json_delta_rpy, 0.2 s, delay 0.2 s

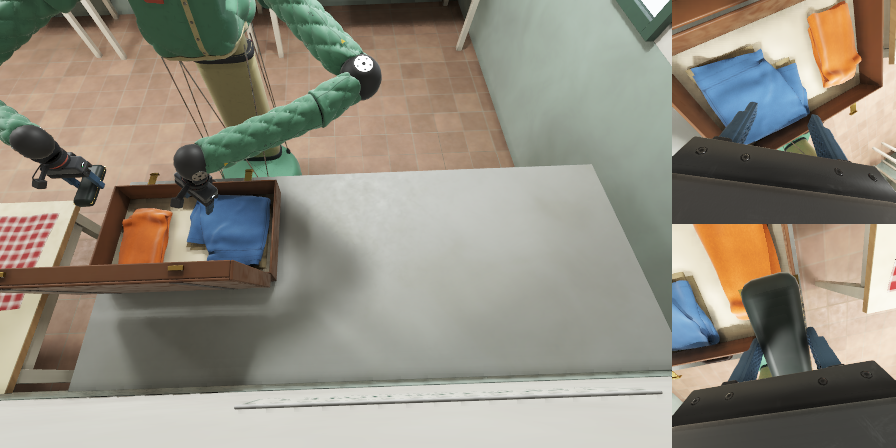R 651 -299 1044, 0 0 -100, 1 -100 0, 60. L 748 89 1078, -1 -33 -94, -58 -77 28, 72. Base. Camera 1229 511 1894, -44 -1 -90, 2 100 -2

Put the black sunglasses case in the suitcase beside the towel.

{"right": {"position": {"x": 18.2, "y": 23.4, "z": -8.7}, "grip": 0.45}, "left": {"position": {"x": 12.1, "y": 25.8, "z": 7.9}, "rotation": {"roll": -2.6, "pitch": 3.7, "yaw": 5.6}}}
